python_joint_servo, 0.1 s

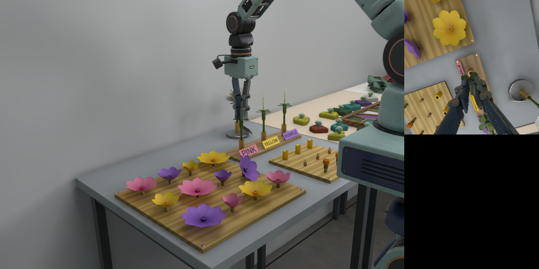R joints 10 41 4 90 -3 49 -91, 572 -74 137, 0 0 -100, 100 -7 0, 13. Torso joints 384. Base. Camera -254 817 475, 71 -62 -32, -67 -75 -4
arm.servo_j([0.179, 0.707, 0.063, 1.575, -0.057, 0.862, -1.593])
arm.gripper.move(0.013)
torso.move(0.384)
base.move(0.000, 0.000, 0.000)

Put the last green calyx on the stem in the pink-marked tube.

arm.servo_j([0.178, 0.711, 0.063, 1.574, -0.058, 0.861, -1.592])
arm.gripper.move(0.007)
